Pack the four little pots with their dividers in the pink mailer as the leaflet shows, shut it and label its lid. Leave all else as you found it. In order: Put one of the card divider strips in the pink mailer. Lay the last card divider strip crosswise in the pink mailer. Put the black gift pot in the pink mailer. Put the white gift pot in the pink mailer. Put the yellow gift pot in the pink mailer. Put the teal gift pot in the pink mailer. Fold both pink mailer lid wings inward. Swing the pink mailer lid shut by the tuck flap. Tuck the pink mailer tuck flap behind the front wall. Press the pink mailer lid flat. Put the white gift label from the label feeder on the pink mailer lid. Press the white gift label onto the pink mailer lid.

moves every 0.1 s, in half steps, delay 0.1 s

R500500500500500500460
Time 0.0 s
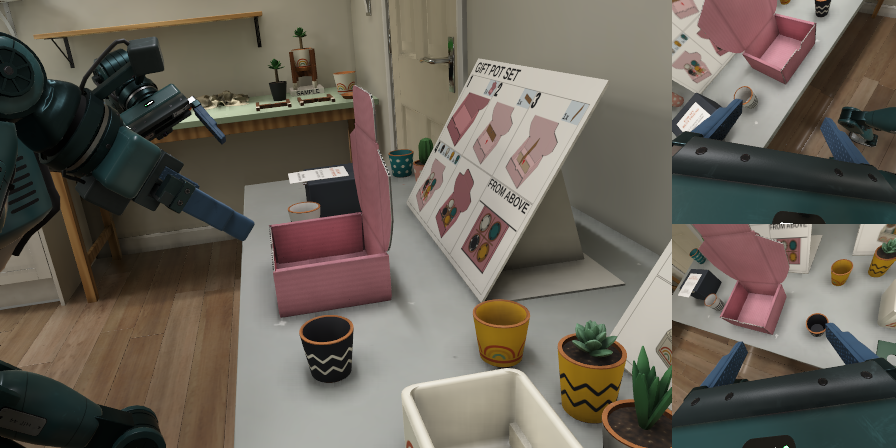C521 R467543378554568550559512420110e419566310 L436551473560568457422536449110e374563545

R515518508498500501460
R537544522495500503460
R555564531493500503460
R563572534493500503460
R565576538491498504460
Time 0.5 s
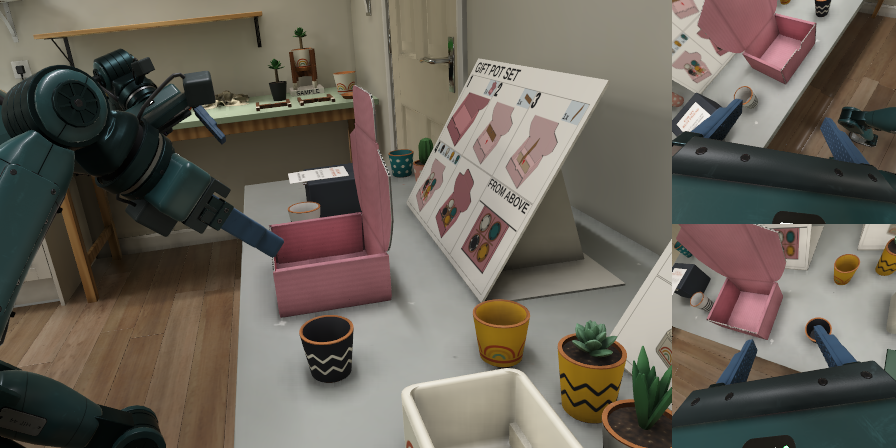C521 R478556384552571547559510420072e419564309 L436551473560568457422536449110e374563545

R566576540489498505460
R551556533488500503463e538420491
R529526519488500503500e533428495
R517506507489500505500e528454502
R513502505489502505500e530480512
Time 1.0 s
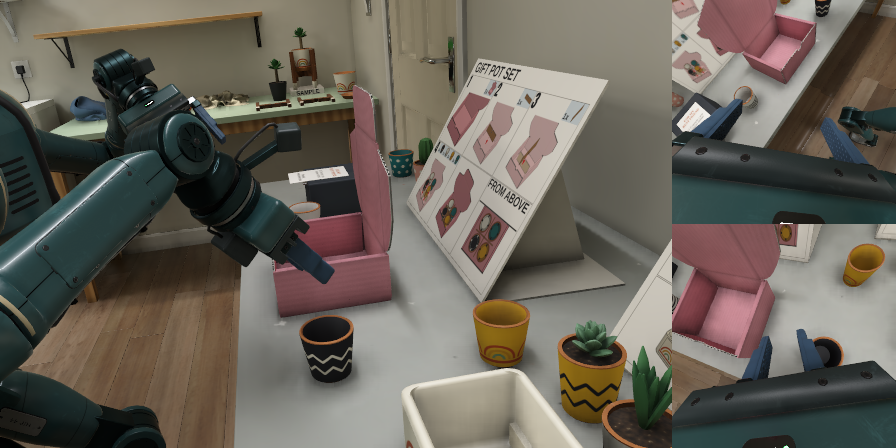C521 R489568391548579539559503420027e427546307 L436551473560568457422536449110e374563545

R512502506489502505500e535510523
R512500507489500505500e536538529
R505486506484500508500e551542546
R493462503477500511500e568528563
R483442502473498513500e573500565
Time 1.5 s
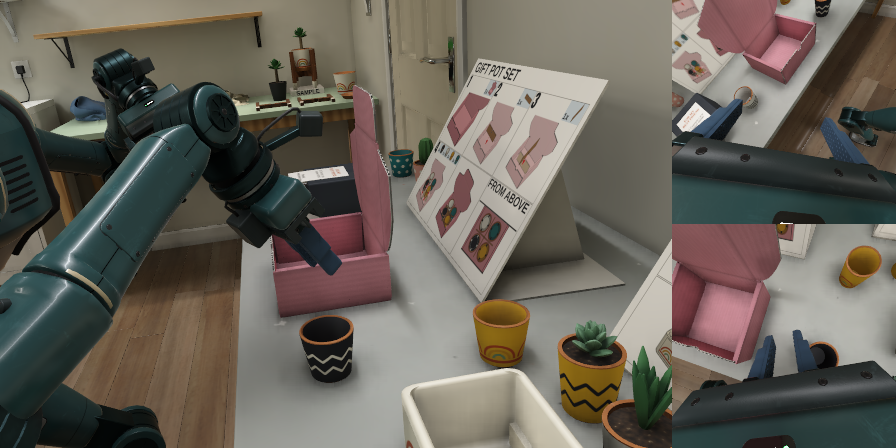C521 R490565393542587526560495420026e440553318 L436551473560568457422536449110e374563545

R477436498473498513500e564468556
R478446495477500509500e545460538
R488472497488500503500e521476516
hold
hold
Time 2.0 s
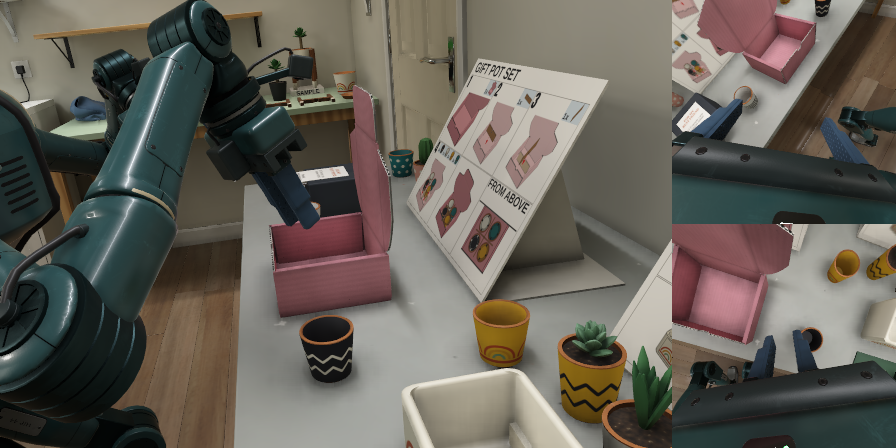C521 R486554393536592512561486422026e450547326 L436551473560568457422536449110e374564545

hold
R500496500 L500496500
R500486500e500484500 L500486500e498484501
R500468500e500468500 L500468500e498468501
R500454500e501458502 L500456500e502458499
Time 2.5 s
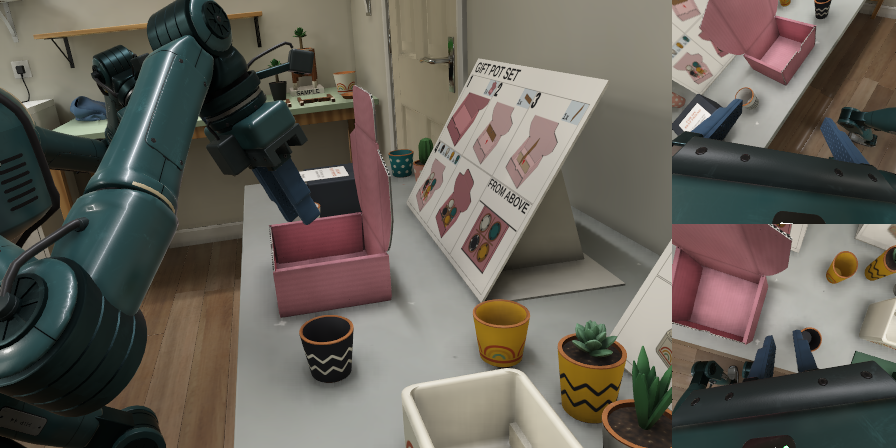C521 R486550393536592512561487422026e450543326 L436547473560568457422536449110e374560545

R500450500e504456505 L500452500e504454500
R500456500e504460503 L500456500e503456501
R500462500e500462500 L500462500e500462500
R500464500e500462500 L500462500e499462498
R500468500e496462497 L500466500e496464500
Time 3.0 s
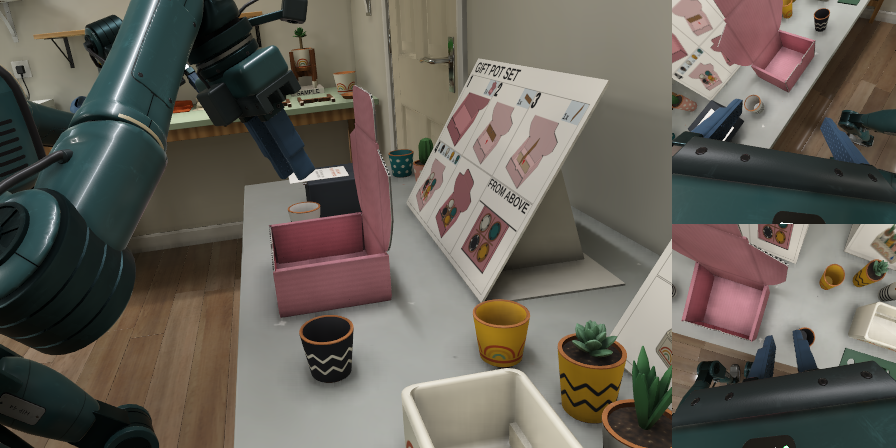C521 R486538393536592512561487422026e451532327 L436535473560568457422536449110e375548545

R500478500e495468494 L500478500e491474500
hold
hold
hold
hold
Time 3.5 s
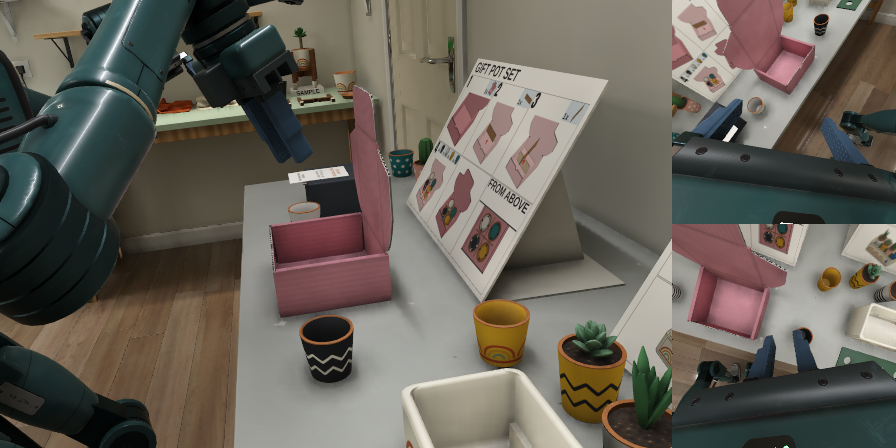C521 R486535393536592512561487422026e450528326 L436532473560568457422536449110e374545545

hold
B500501499
B501503494
B503507487
B505512480
B507516473
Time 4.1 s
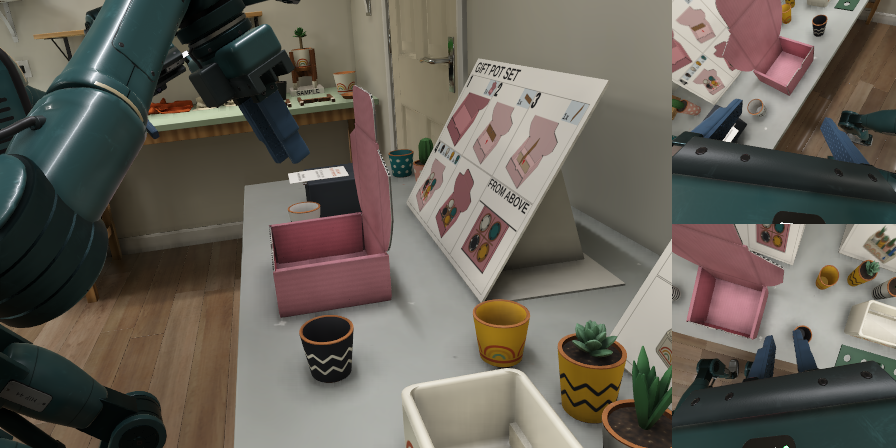C521 R485535391537592511558487420026e446528326 L438532473558568455420536452110e378545547

B509519467
B511523461
B512526455
B513528450
B514531446
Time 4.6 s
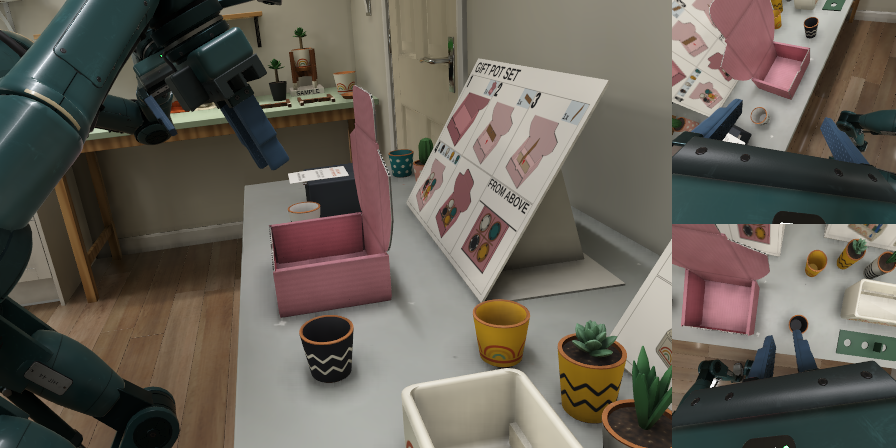C521 R479535386538592505545487412026e431528327 L446532474550568446414536465110e399545557

B515533443
B516534440
B517535437
B518536436
B518537436
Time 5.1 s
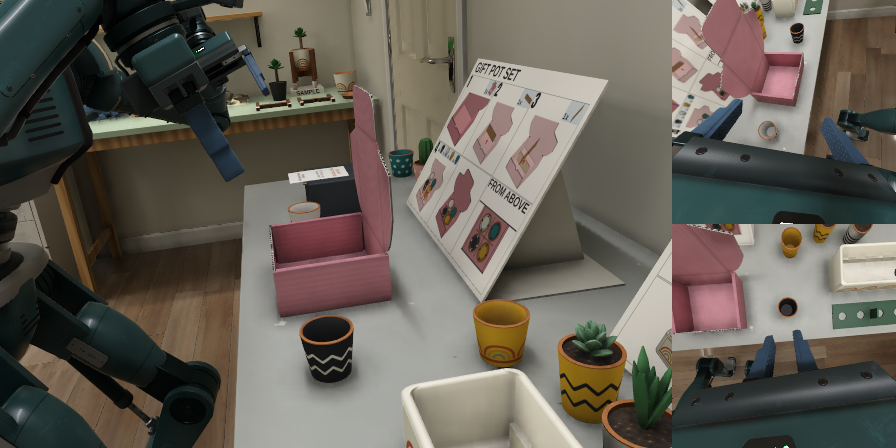C521 R470535379538592496523487404026e409528334 L458532473536568436408536486110e431545564

B517536437
B517535437
B516534439
B516533442
B515531446
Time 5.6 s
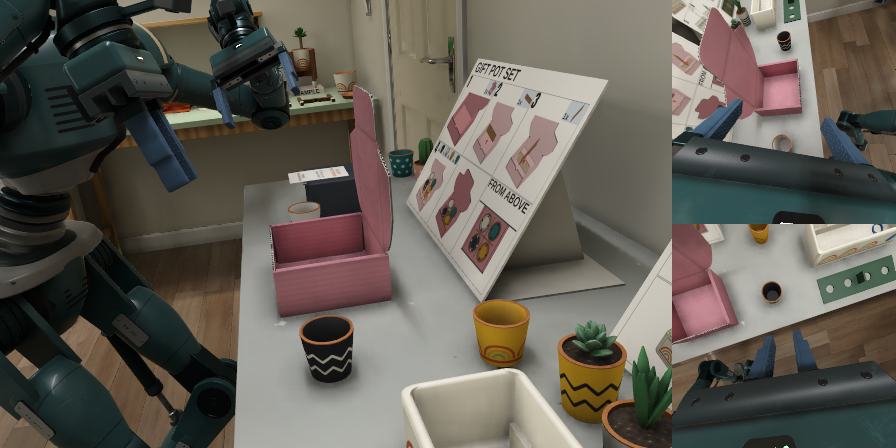C521 R459535375536592487500487401026e389528345 L470532469520568429407536509110e465545564

B513529450
B511526454
B510523460
B509520466
B507516472
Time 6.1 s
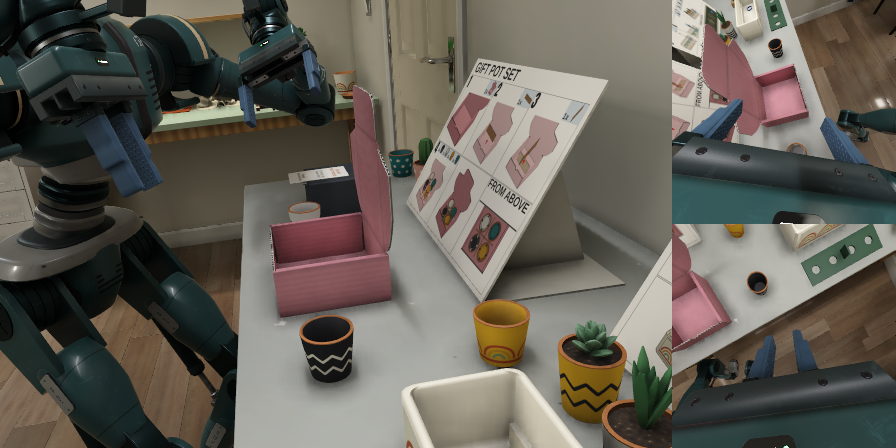C521 R451535374534592481483487402026e377528356 L477532465508568427410536524110e488545559

B505512479
B504508486
B502504493
hold
hold
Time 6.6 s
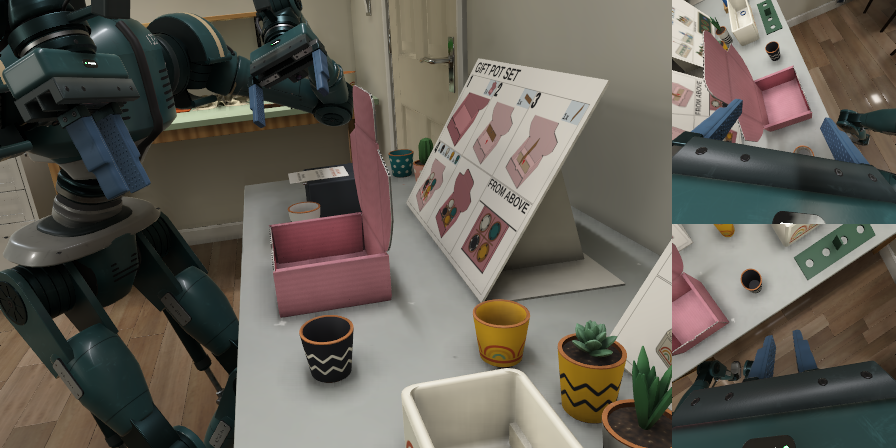C521 R448535374533592480478487403026e374528359 L479532463504568427411536528110e495545557

hold
hold
L528504526504494503460
L557510555508486507460
L573514569509482509460
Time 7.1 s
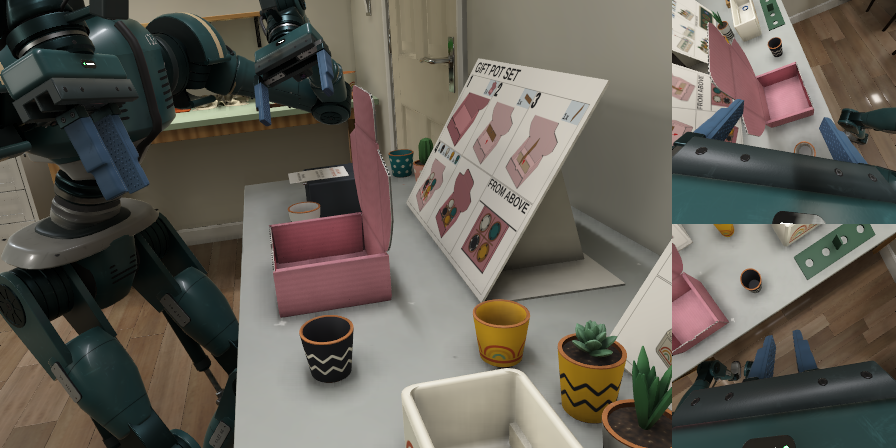C521 R448535373533592480479487403026e374528359 L485533469506570429409533525098e493544564

L577514572509482509460
L578516574510482511460
L578520574511480510460
L578522576511480508460
L578524574511482508460
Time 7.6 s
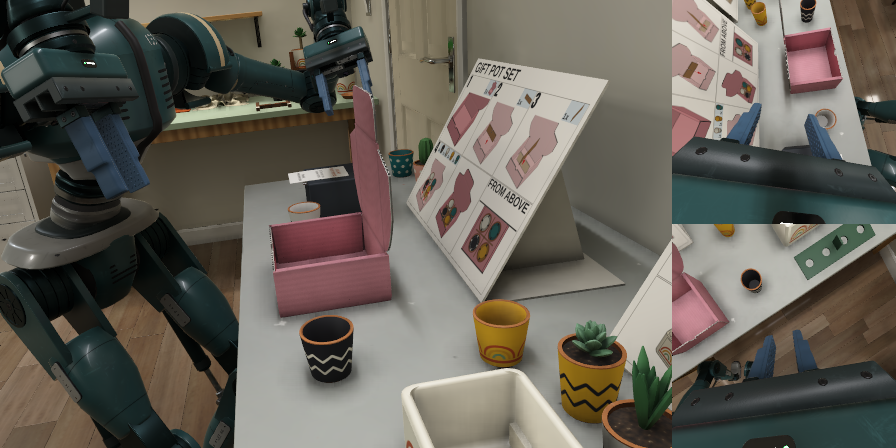C521 R448535374533592480479487403026e374528359 L507538490511577437403523510053e483539583

L578524574511482508500e475488536
L578522574509482509500
L578522576509482509500
L578520576511482508500
L578520574511482508500
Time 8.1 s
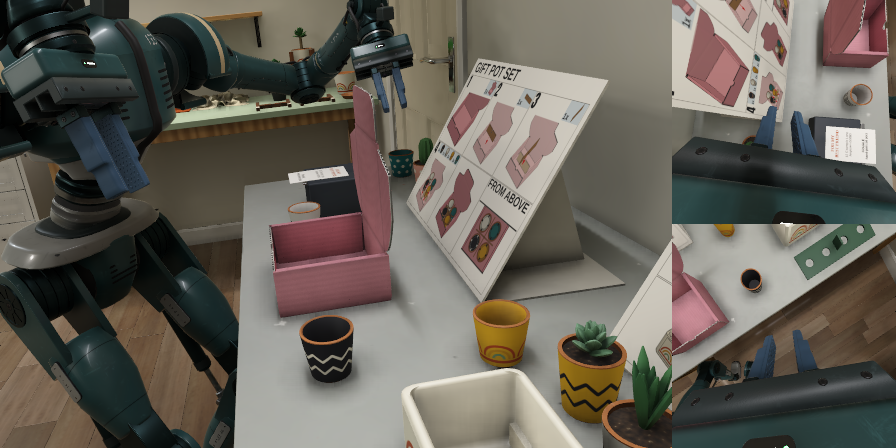C521 R448535374533592480479487403026e374528359 L528545510514583447401513495022e478535591

L578520574511482508500
L578518574511482508500
L578518574511482508500
L577518572509482509500
L579520573511482508500
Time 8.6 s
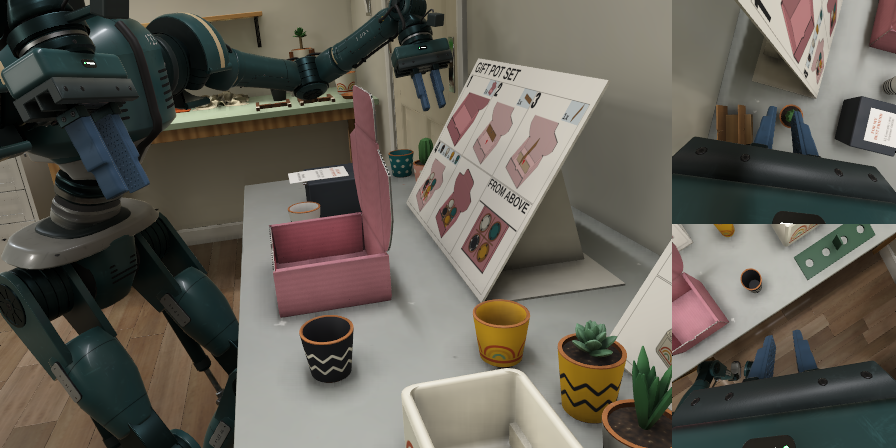C521 R448535374533592480479487403026e374528359 L549550531514589457402505480022e482533587

L579520573510482506500
L578522571510482506500
L576528570510484506500
L570534562510486506500
L546536540506490504500
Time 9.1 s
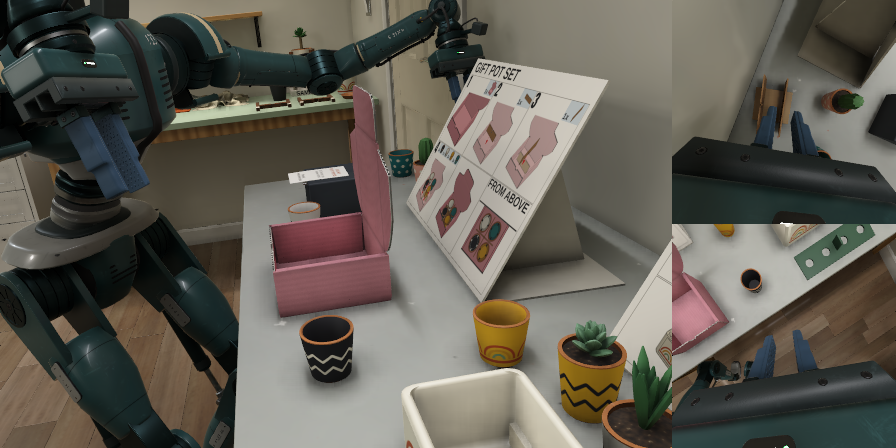C521 R448535374533592480479486403026e374528359 L570558551512593466406500465022e492529576

L522532518504494500500
L510522506
L505512502502498499500
hold
hold
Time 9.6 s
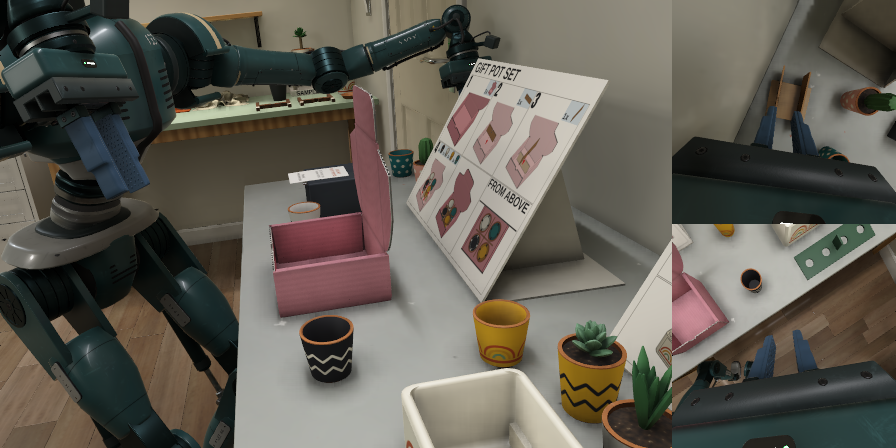C521 R448535374533592480479487403026e374528359 L573563553513594468407500463022e493529574

hold
L507524501500498500500
L514548502
L515558499500498500500
L513552496500498500500
L511544495500498500500
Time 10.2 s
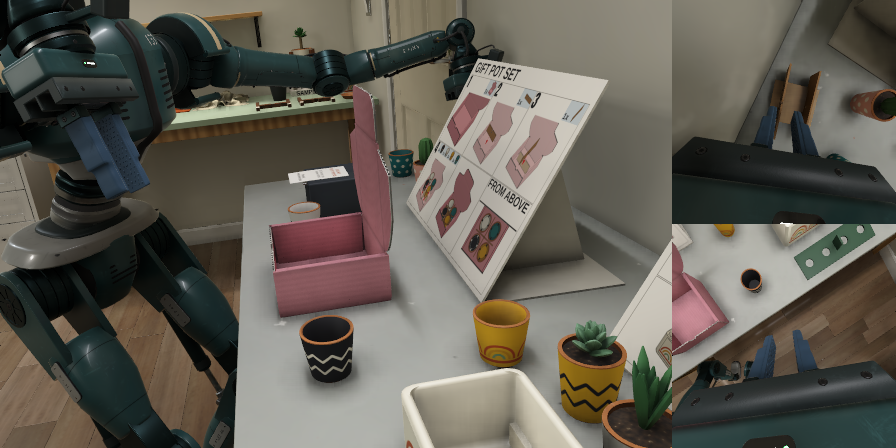C521 R448535374533592480479487403026e374528359 L576573553513594469408500461022e494531570

L507540492
L505538491
L506534488
L503520492
hold
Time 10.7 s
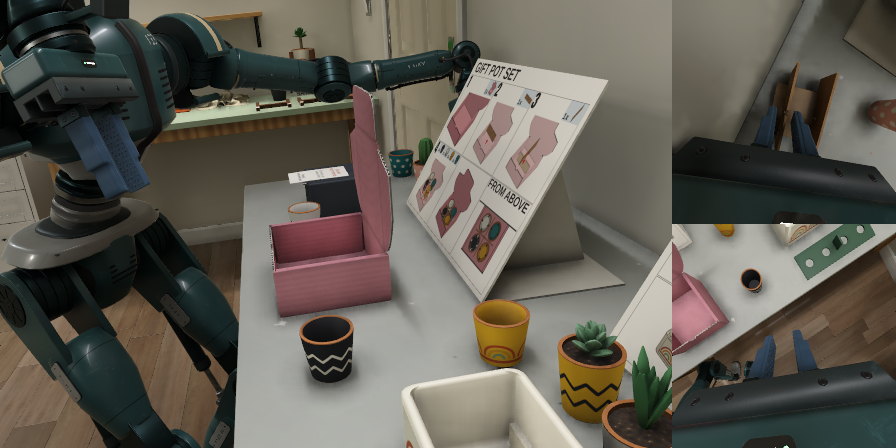C521 R448535374533592480479487403026e374528359 L577583551513594468408500461022e495534567

hold
L500498500500500500478
L500500500
hold
hold
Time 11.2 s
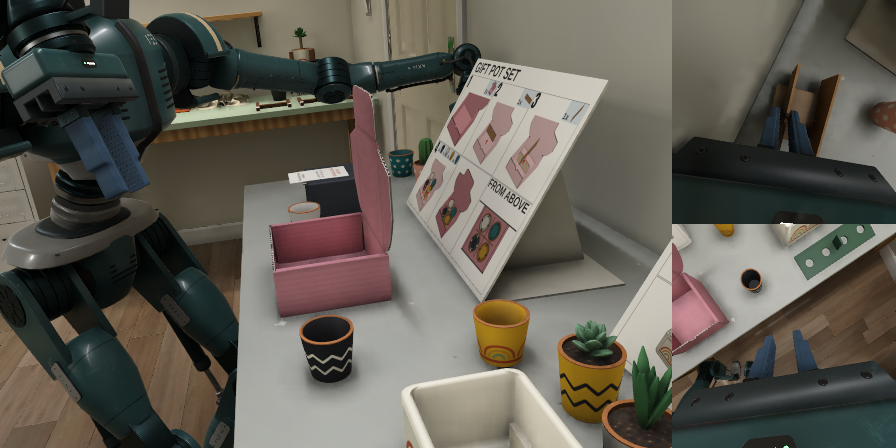C521 R448535374533592480479487403026e374528359 L577583551513594469408500461004e495534567

hold
hold
hold
L500472500
L495444498
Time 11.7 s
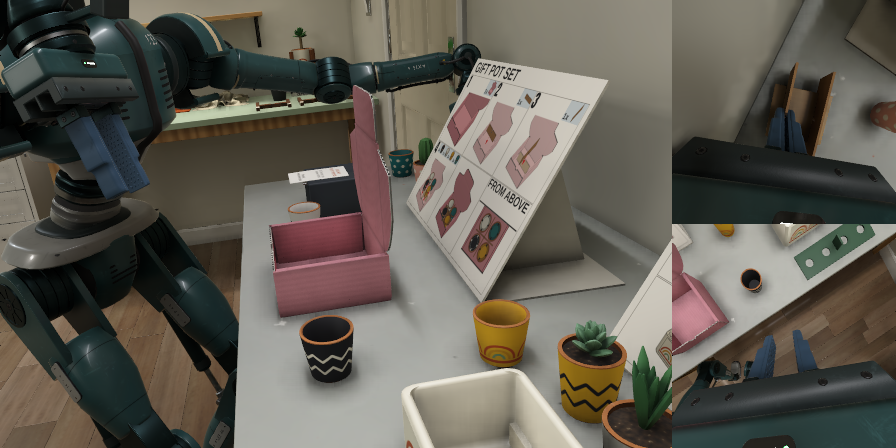C521 R448535374533592480479487403026e374528359 L577583551513594469408500461002e495533568

L475424490
L454420482500502500500e474506548
L437422475500504500500
L427428468499506503500
L422436462499506503500
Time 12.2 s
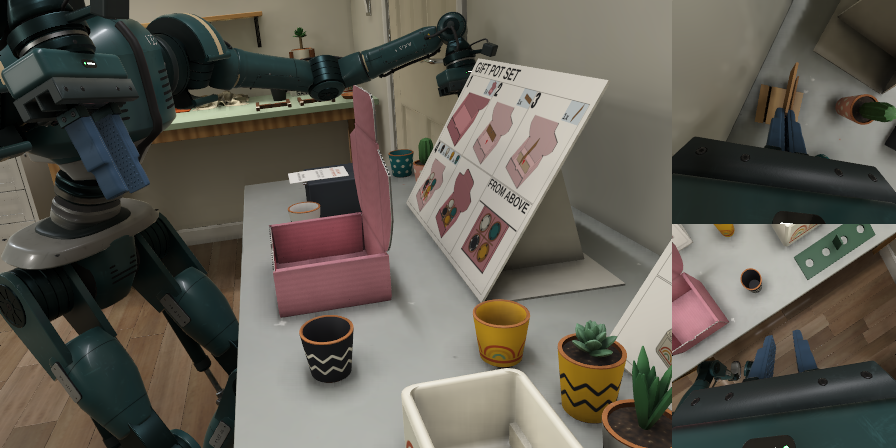C521 R448535374533592480479487403026e374528359 L567562546514594469407501462002e488533580

L420442458
L418448453498504501500
L416452449499506503500
L414460446499506503500e482480527
L413466444
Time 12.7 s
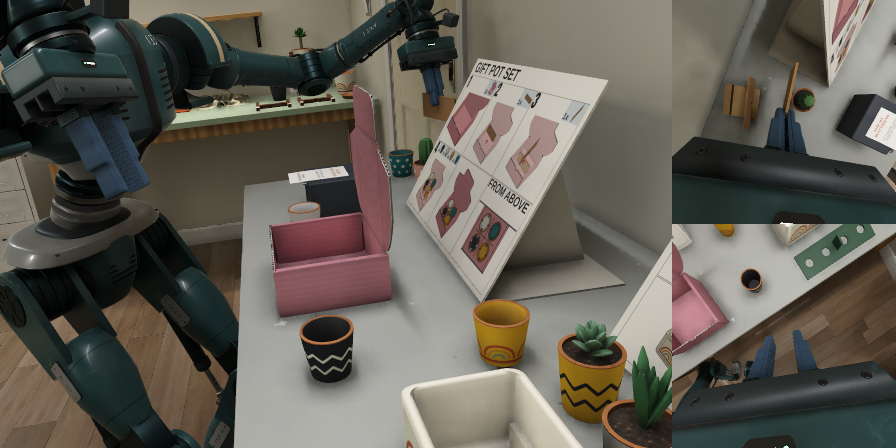C521 R448535374533592480479487403026e374528359 L544547534512594468406501466002e482530589

L413472440498504501500
L415480434499506503500
L418486431499506503500
L420492430e515496484
L420496425498504501500e519496480
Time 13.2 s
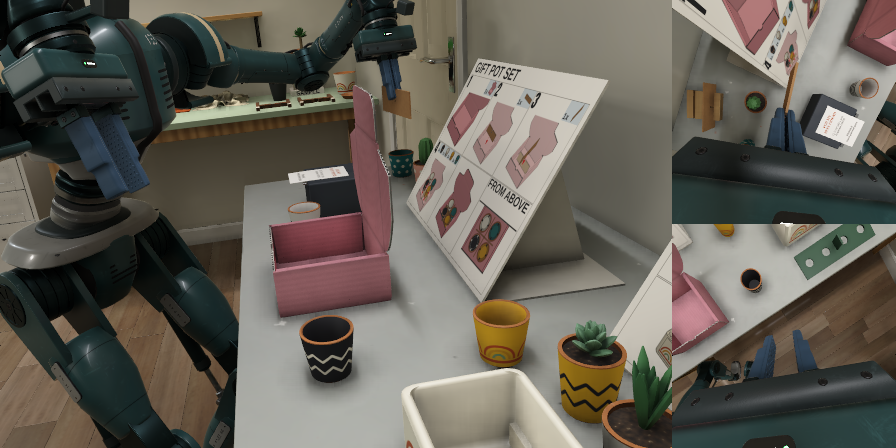C521 R448535374532592480479487403026e374528359 L521541517511594468405500470002e482528589

L423500422498506501500e528500466
L428508419498506501500e533504458
L432512417500506500500e539508442
L434514414e541502438
L440520411498504501500e540504425
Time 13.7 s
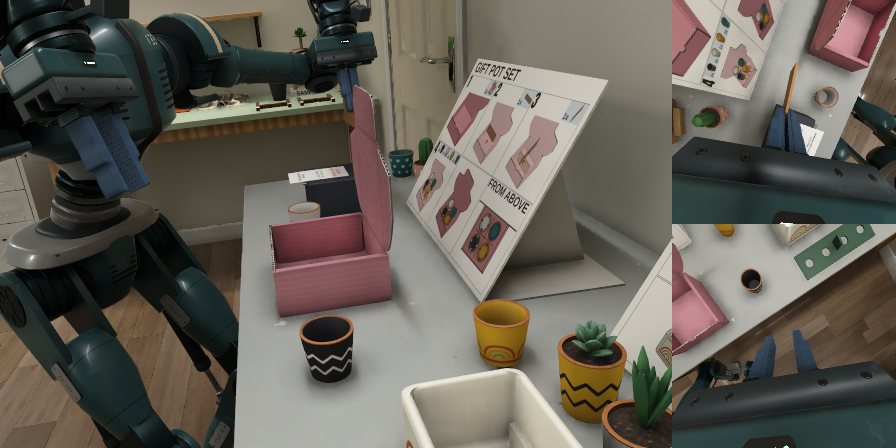C521 R448535374533592480479486403026e374528359 L501542495509594468403501474002e492529575

L446524411498506501500
L452526410498506501500e532508409
L458528407500506500500e528498411
L465530404e522502407
L473532402498504501500
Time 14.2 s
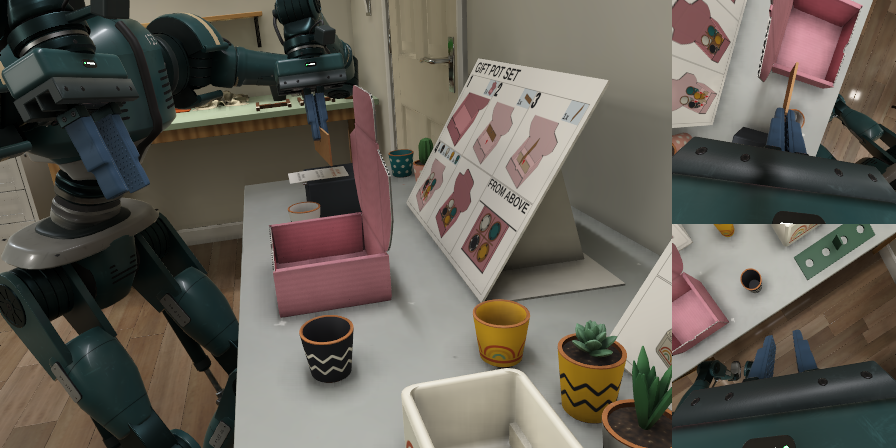C521 R448535374533592480479486403026e374528359 L487550470508594467402500479002e501531550

L483532400498506501500
L495530398498506501500
L507530399
L523532405499504498500
L532532414499506498500
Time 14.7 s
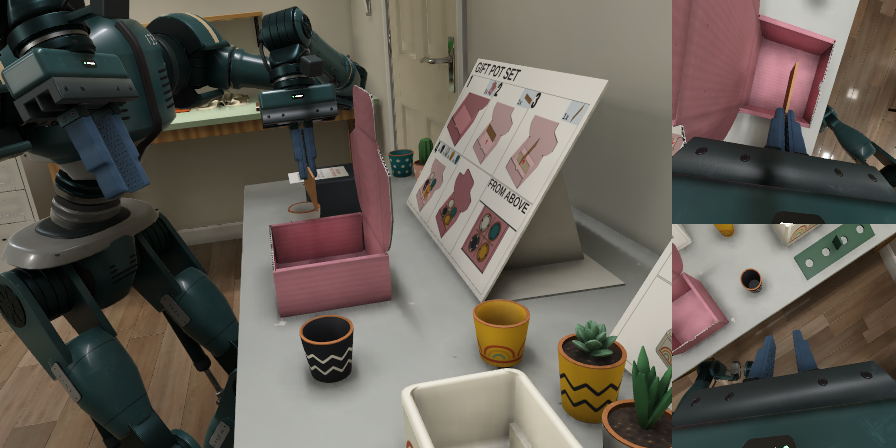C521 R448535374533592480478486403026e374528359 L485558442505594467401500483002e500534526

L528532442
L518532473497502499500
L510522493
L505510497
hold
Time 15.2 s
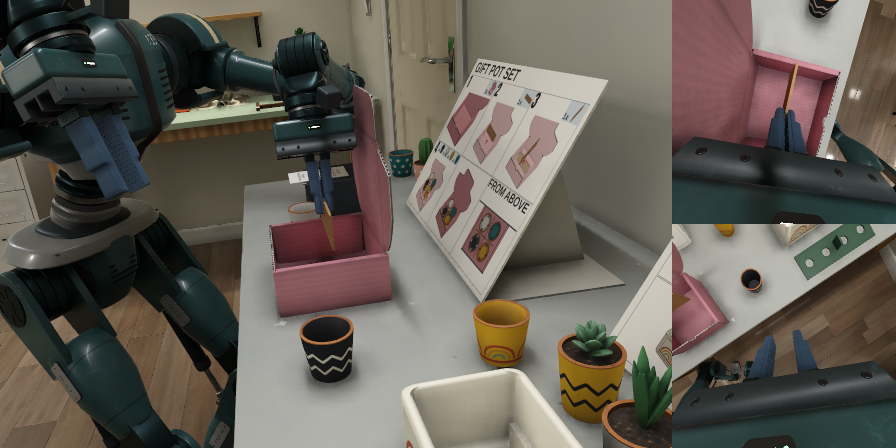C521 R448535374533592480479486403026e374528359 L490566431505594466401500486002e499536521

L500502500
hold
hold
L496516502501500502509
L493536503
L495550503
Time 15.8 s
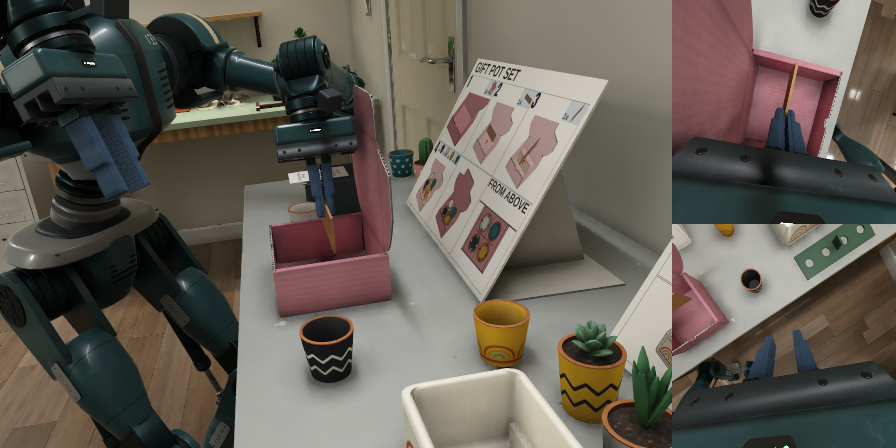C521 R448535374533592480479487403026e374528359 L489569431505594466401500486002e498538522

L497556504499500498509
L501554502
L500550500
L500538500
L500526500
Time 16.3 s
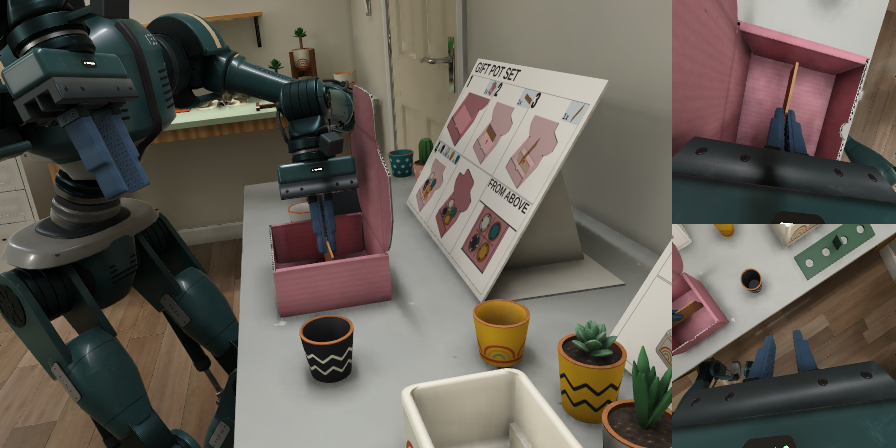C521 R448535374533592480479487403026e374528359 L488583432505594466401500486003e497544524

L501514502500500500509
hold
hold
hold
L502500499
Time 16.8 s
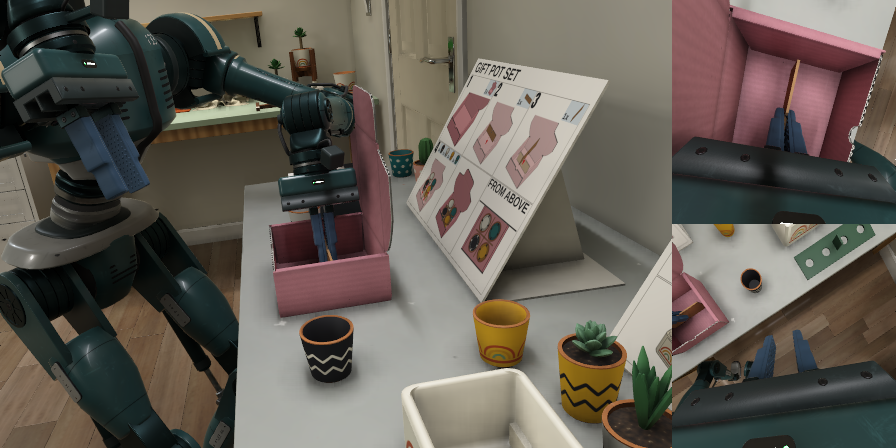C521 R448535374533592480479487403026e374528359 L488585432505594466401500486003e496545525

L502498499
hold
L500498500500500500519
hold
hold
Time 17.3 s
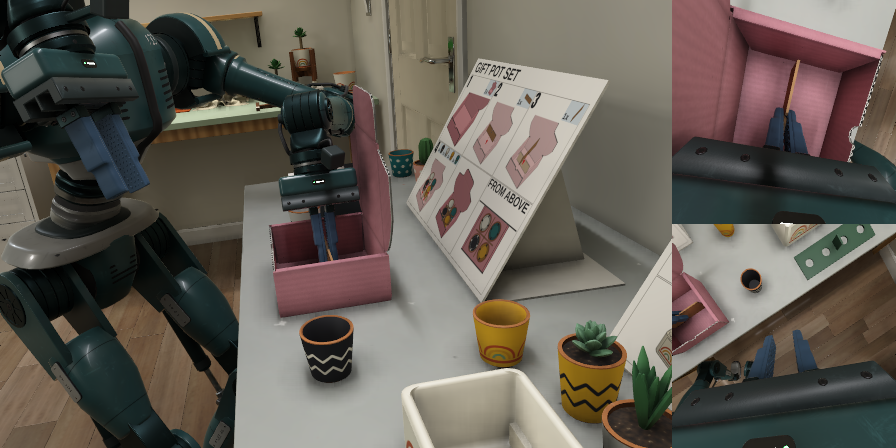C521 R448535374533592480479487403026e374528359 L488585432505594466401500486013e496545524

hold
hold
L500496500
L500494500
L500494500
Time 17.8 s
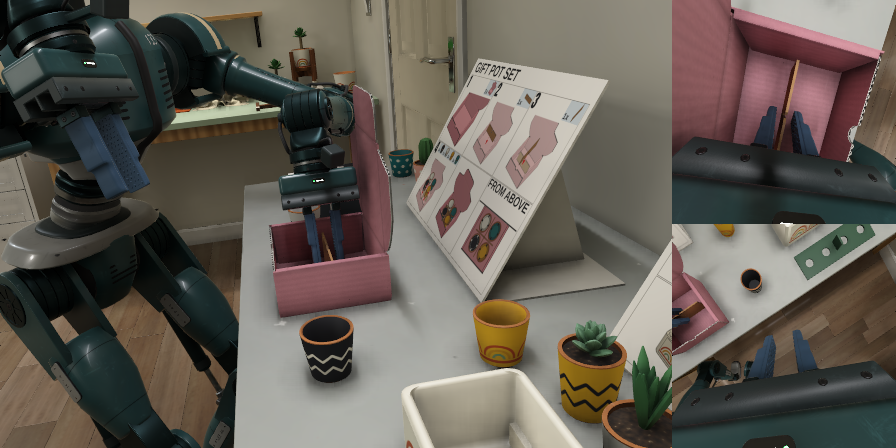C521 R448535374533592480479487403026e374528359 L489584432505594466401500486022e496545524

L499496503
hold
hold
hold
L498472510
L495444522
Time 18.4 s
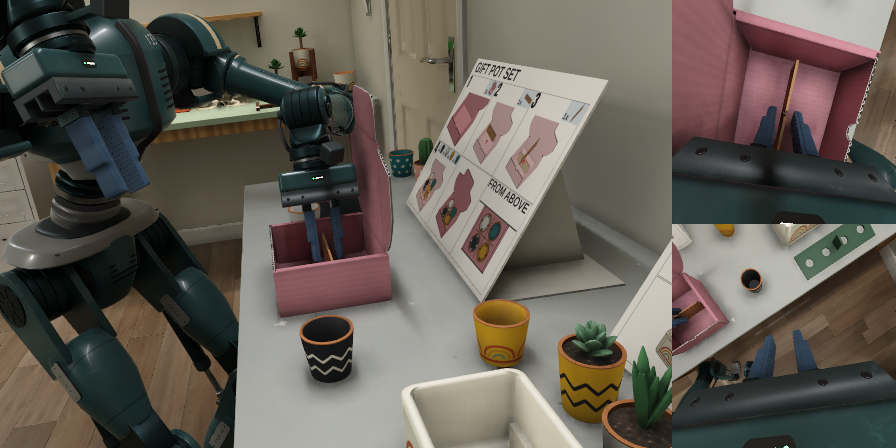C521 R448535374533592480479487403026e374528359 L488583433505594466401500486022e497543525

L488434539500498500500
L480434556501496502500
L478440575501494502500
L482448588500494500500
L497458595502494499500
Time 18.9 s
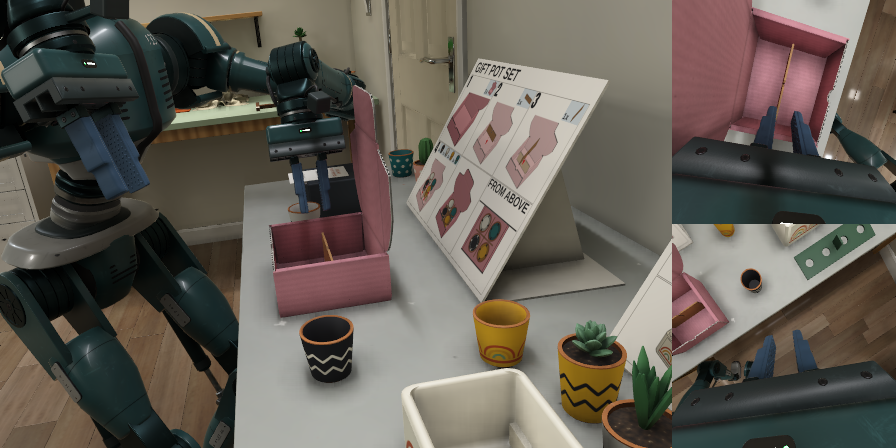C521 R448535373533592480479487403026e374528359 L484565448506594466402500483022e500537538

L512466599503492501500
L528474600501492502500
L540480596500494500500
L551486593500494500500
L558488589501494502500
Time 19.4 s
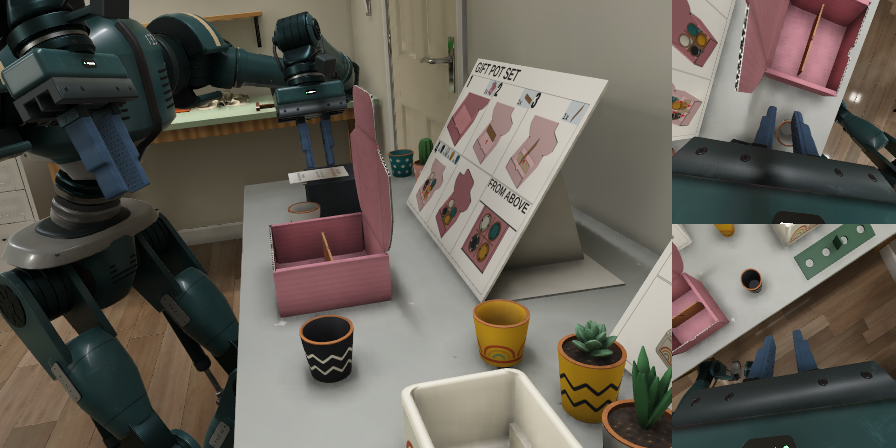C521 R448535374533592480479487403026e374528359 L491557474509594466403500476022e496532565

L562490588501496502500
L566492586502496499500
L568494583502494499500
L569494580500494500500
L570496582500494500500
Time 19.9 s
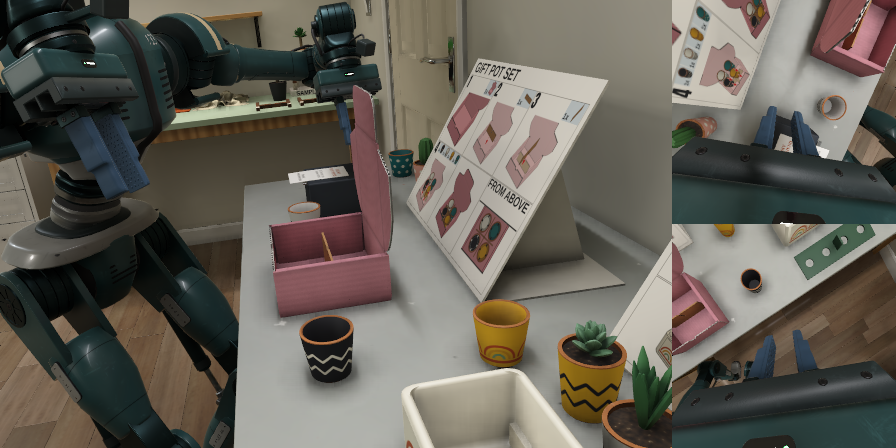C521 R448535374533592480479487403026e374528359 L509555498510594467404500471022e484525587

L572496581500494500500
L573498578500494500500
L575500577
L574500575502496499500
L575500577500494500500
